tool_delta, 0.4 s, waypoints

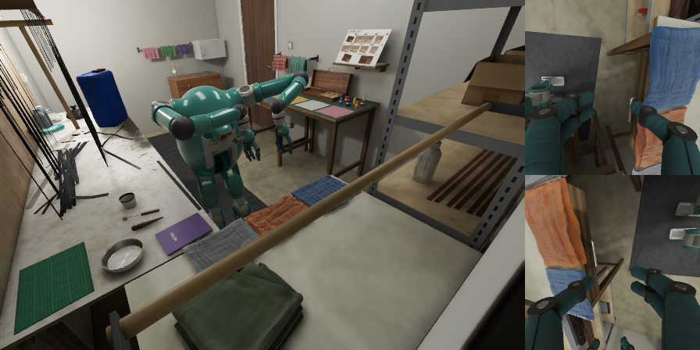R -68 571 1044, 26 93 -25, -53 35 77, 49, tips 0 -34 146, 12 33 147, -12 33 147. L 99 585 1132, 19 96 -20, 54 -27 -80, 48, tips 0 33 146, 12 -32 147, -12 -32 147. Base. Camera 1554, -3 54 84, 100 5 0

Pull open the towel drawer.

R500500500500500500501t500500500i500500500m500499500 L453519595452471504495t500497500i500503500m500503500 B500500500
